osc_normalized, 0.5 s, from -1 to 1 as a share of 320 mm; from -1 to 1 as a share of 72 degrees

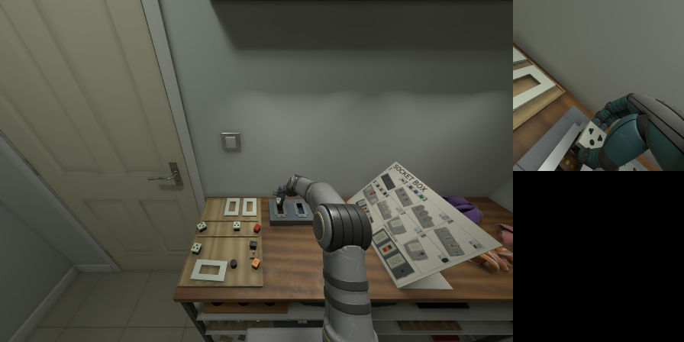R 634 42 88, -1 16 -99, 100 2 -1, 29, tips 13 18 104, 20 60 105, 6 60 105. Base. Camera 29 158 677, 82 0 -57, 0 -100 0

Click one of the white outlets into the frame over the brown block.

[-0.003, 0.002, -0.001, 0.000, 0.000, 0.000, 0.63, 0.000, 0.000, 0.000, 0.000, 0.000, 0.000, 0.000, 0.000, 0.000, 0.000, 0.000, 0.000]
